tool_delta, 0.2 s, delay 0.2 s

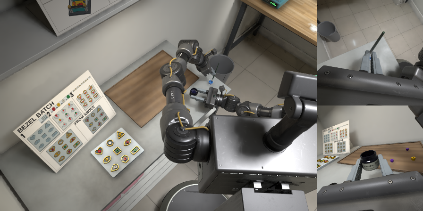R 241 1179 795, -96 0 30, 30 0 96, 42. L 358 1166 932, 64 77 8, 13 0 -99, 5. Base. Camera 1267, 4 86 52, 100 -4 0

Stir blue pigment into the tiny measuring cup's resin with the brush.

R500500500500500500491 L499505499500500500495 B500500500
